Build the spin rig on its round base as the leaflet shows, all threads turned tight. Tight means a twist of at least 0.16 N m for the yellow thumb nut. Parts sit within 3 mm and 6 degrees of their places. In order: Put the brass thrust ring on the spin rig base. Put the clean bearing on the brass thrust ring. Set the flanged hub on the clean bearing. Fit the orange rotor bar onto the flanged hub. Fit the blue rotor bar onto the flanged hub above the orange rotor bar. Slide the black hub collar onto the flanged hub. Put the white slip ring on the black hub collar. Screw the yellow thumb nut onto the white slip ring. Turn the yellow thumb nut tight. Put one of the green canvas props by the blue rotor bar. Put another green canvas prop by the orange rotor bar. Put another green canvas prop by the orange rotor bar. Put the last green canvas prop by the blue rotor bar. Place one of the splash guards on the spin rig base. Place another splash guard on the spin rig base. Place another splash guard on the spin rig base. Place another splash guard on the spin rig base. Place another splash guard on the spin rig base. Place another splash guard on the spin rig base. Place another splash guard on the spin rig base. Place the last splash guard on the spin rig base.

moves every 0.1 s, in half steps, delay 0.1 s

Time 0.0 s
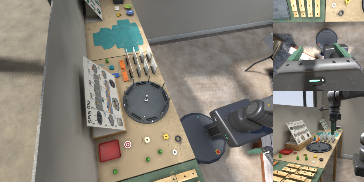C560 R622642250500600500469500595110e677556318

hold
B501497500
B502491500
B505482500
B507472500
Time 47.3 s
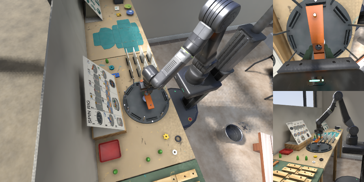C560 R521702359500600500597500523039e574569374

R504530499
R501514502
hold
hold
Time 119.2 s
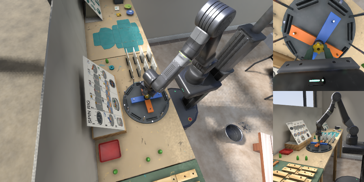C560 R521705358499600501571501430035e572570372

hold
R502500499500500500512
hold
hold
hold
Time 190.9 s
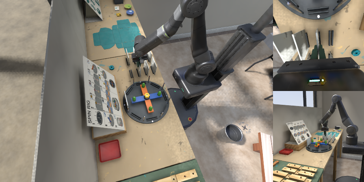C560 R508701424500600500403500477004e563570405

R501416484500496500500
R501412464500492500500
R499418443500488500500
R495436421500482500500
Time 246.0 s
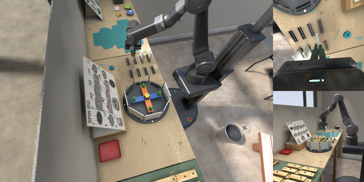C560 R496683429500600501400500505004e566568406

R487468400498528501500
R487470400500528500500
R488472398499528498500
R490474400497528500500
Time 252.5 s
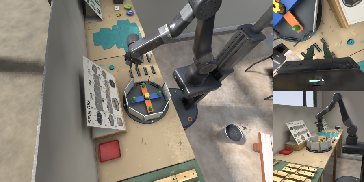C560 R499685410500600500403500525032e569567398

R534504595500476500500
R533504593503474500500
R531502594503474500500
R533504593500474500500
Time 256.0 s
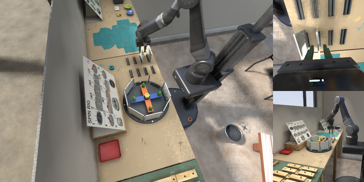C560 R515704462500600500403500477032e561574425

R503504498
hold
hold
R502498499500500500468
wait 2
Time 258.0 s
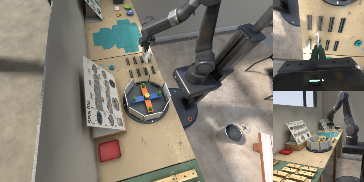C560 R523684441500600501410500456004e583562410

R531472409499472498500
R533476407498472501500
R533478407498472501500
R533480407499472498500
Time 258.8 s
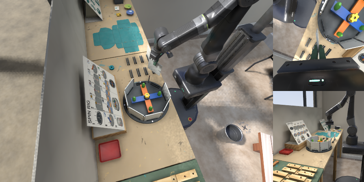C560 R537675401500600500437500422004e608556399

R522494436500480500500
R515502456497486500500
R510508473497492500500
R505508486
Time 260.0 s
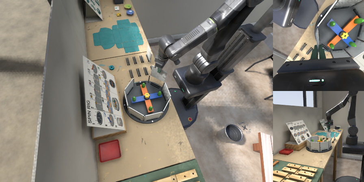C560 R541675390500600500447500415004e610556399

hold
R498500501
R498500501
hold
R500500500
hold
R500500500500498500500
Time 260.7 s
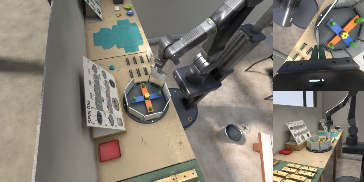C560 R541675390500600500447500415004e610556399

R503504500
R503508500500498500500
R503512500
R501520502
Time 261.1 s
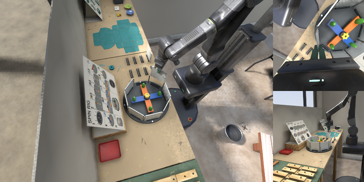C560 R541677390500600500448500415004e609556398

R500536500
R500548500
R500558500
R500562500
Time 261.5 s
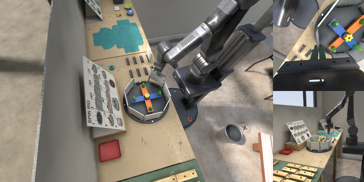C560 R541688390500600500448500415004e599557395

R503556500
R503544500
R503530500
R500520500
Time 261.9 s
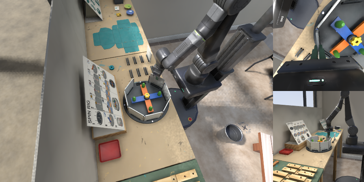C560 R541698390500600500448500415004e589560391

R500516500
R500516500
R500514500
R500510500
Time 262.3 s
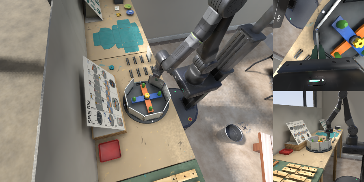C560 R541702390500600500448500415004e584562389

R503504500
hold
hold
hold
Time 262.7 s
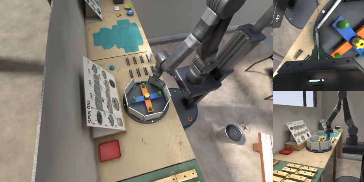C560 R541702390500600500448500415004e584562389

R500502500500500500510
R500502500500500500507
hold
hold
hold
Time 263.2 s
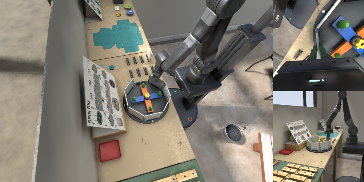C560 R541703390500600500448500415011e583562389

hold
hold
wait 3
R503498500
hold
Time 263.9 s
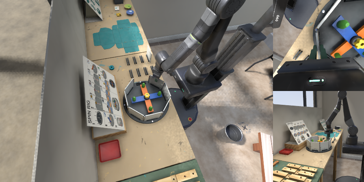C560 R541703390500600500448500415011e583562389

hold
hold
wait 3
R501480502500500500521
R501460502
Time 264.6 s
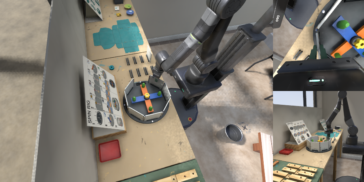C560 R541702390500600500448500415011e585561390

R501438504
R500428513500504500500
R497440545500514500500
R491462577500524500500
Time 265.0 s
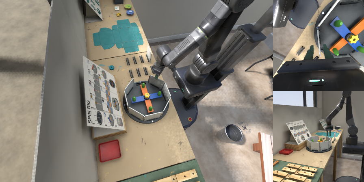C560 R541688393500600500446500416032e600557396

R488484594502528499500
R488498600502528499500
R489504601502530499500
R489506601503530500500
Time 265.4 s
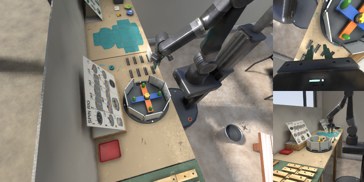C560 R538685414500600499429500429032e597558401

R489506601503530500500
R489506601502530499500
R488508600500530500500
R488510600501530502500
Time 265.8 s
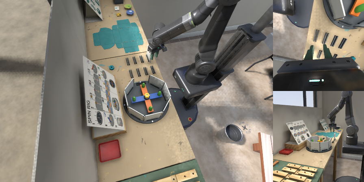C560 R535686436500600499415500448032e589560409

R489510598503528500500
R491512594503528500500
R491514582502524499500
R492516566502520499500
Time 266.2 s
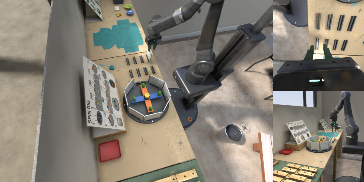C560 R533689457500600499405499467032e581563418

R495518544503514500500
R499516526503508500500
R500508510
R500502503
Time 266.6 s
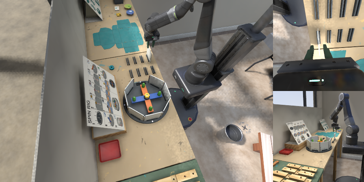C560 R532692466500600500403500476032e577566423

hold
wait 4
R502498496
hold
hold
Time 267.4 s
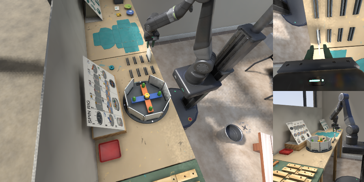C560 R531692466500600500403500476032e577566423

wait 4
R502514499
R502528499
R502534499
R500534497
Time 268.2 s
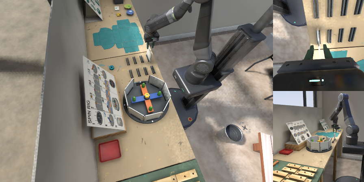C560 R531696466500600500403500476032e574568425

R500534497
R502530499
R502522499
R502512499
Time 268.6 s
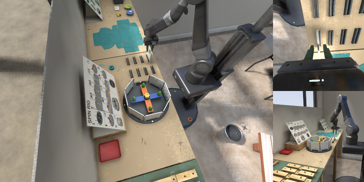C560 R531704466500600500403500476032e569570427

R503506498
hold
hold
R502498499500502500468
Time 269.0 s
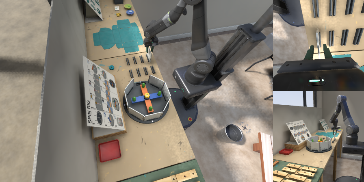C560 R531705466500600500403500476032e568571428

hold
hold
hold
hold
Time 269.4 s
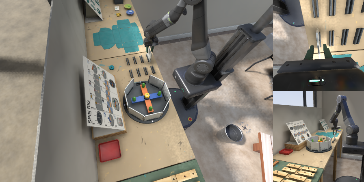C560 R531705466500600500403500477021e568571428

hold
hold
hold
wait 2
R502480499
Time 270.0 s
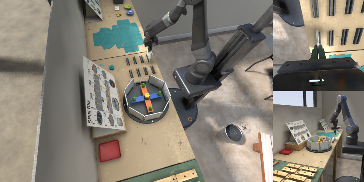C560 R531705466500600500403500477004e568571428

R500460497
R498438487500506500500
R494424475500514500500
R491430459500524500500
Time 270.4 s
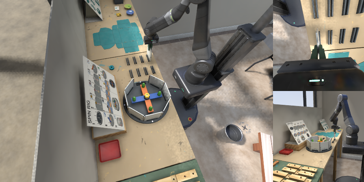C560 R531695464500600500402500480004e577565422

R489446448500532500500
R485460444500536500500
R484468442500536500500
R487472442498534501500
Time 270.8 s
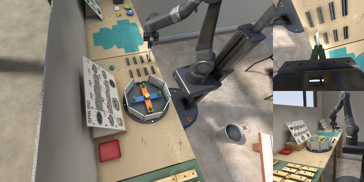C560 R528684453500600501400500505004e584562413

R487476442498534501500
R487480442500536500500
R487482442500536500500
R485482444498536501500
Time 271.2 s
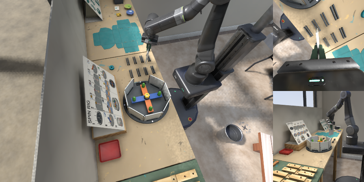C560 R525679440500600501405500532004e588560408

R485484444498534501500
R487486442499534498500
R487486442499536498500
R485486444500536500500
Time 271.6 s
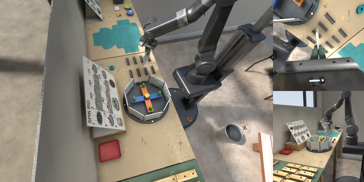C560 R521676428501600500417500556004e590559404

R485488444498536501500
R487490442498536501500
R488490444500534500500
R488490444500534500500
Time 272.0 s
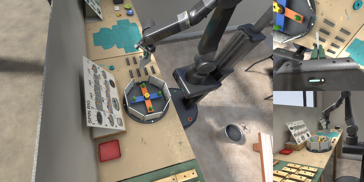C560 R518673415500600500436500577004e590559400

R485492444500536500500
R486496445498536501500
R487498447498534501500
R489502453500528500500
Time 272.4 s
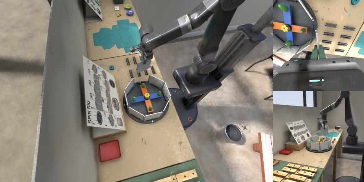C560 R515672403500600500459500591004e589559397

R490506460500524500500
R492512473498518501500
R498516484498510501500
R501510492500504500500
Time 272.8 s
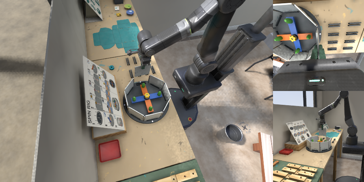C560 R513674395500600500475500597004e586560395

hold
hold
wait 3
R501498502
hold
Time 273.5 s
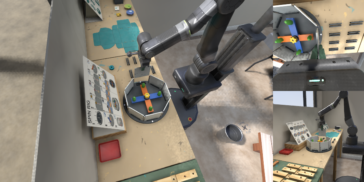C560 R513675395500600500476500597004e586560395

R501500502
hold
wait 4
R501502502
R501506502
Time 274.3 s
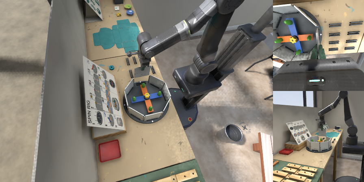C560 R512675395500600500476500597004e586561395

R503514500
R502520499
R502534499
R503548500
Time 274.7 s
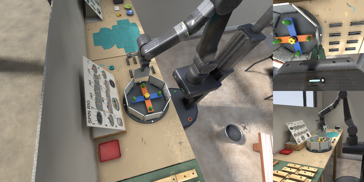C560 R512681395500600500476500597004e582562394

R503558500
R500560500
R503556500
R503544500
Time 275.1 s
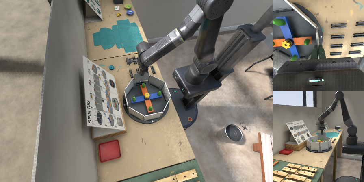C560 R512694395500600500476500597004e573566392

R503530500
R503520500
R503516500
R502516499
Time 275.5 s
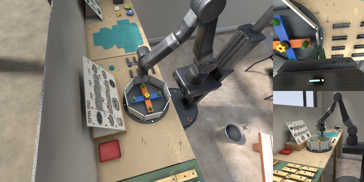C560 R513700395500600500476500597004e569568391

R500514500
R500508500
R503504500
hold
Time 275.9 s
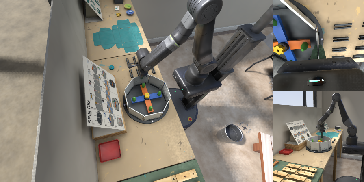C560 R512702395500600500476500597004e567569390

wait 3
R503500500500500500510
R503500500500500500507
hold
hold
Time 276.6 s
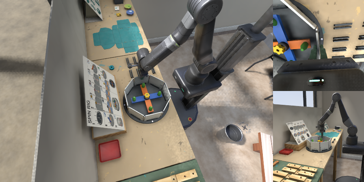C560 R513702395500600500476500597014e567569390

hold
hold
hold
hold
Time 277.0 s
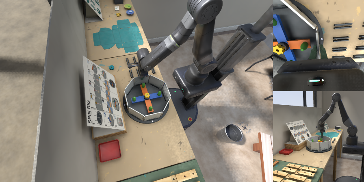C560 R513702395500600500476500597011e567569390

hold
hold
hold
hold
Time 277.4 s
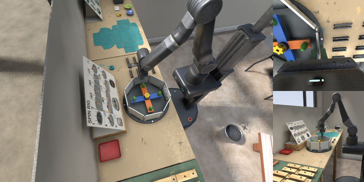C560 R513702395500600500476500597011e567569390

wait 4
R500486500500500500540
R500468500500500500540
R503448500500500500540
R506434501500500500540
R512430503500500500540
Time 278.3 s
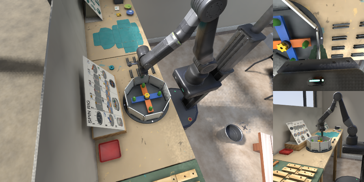C560 R512694395500600500476500597028e575565392

R519434506500500500521
R524444505
R524456505
R518472504
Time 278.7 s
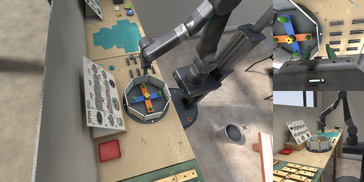C560 R516680396500600500476500597060e587560395

R512484503
R506492501
hold
hold
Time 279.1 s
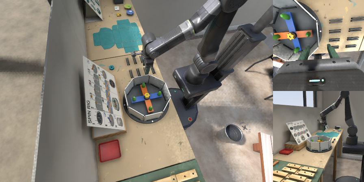C560 R519677396500600500476500597060e590559395

hold
hold
hold
hold
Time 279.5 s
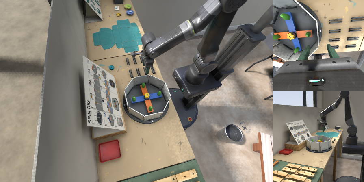C560 R518677396500600500476500597060e589559395

hold
hold
hold
hold
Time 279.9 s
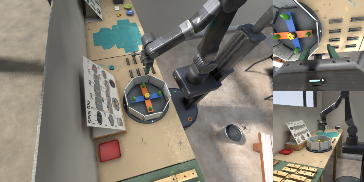C560 R518677396500600500476500597060e589559395

done
